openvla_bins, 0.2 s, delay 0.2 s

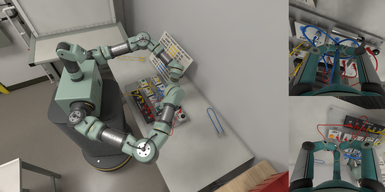R 119 102 923, -7 47 88, -16 -88 45, 11, tips 0 -12 130, 15 8 130, -11 6 131. L 203 -28 1171, 0 58 82, 96 23 -16, 7, tips 0 12 144, 10 -6 144, -9 -6 143. Base. Camera 1044, 0 -57 -82

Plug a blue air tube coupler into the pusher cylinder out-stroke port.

128 128 128 128 128 128 0 128 128 128 128 128 128 128 128 128 128 129 128 128 128 128 30 128 128 128 128 128 128 128 128 128 128 128 128
